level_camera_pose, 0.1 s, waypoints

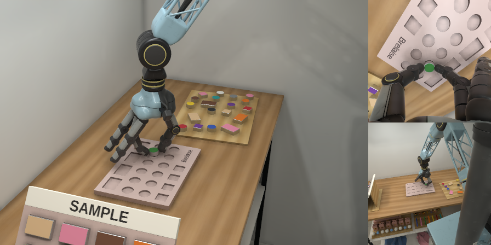R -66 656 1131, 0 100 0, -92 0 -39, 24, tips 0 -25 176, 30 116 165, 0 22 178, -30 116 165. Camera 694, 1 46 89, 100 -3 0
R484664533500600500408500461024t500500500i500500500m500500500r500500500

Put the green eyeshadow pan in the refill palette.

R484664533500600500408500461010t500504499m500494498
